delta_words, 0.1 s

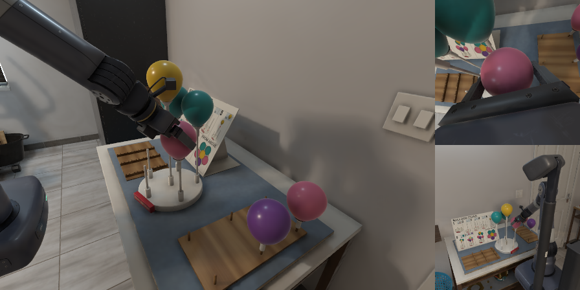R -96 245 520, 46 74 48, 74 -2 -67, 98. Base. Camera 1340, 2 45 90, 100 -5 0

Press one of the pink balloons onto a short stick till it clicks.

R right 2 down 3 away 2 close 6 B500500500
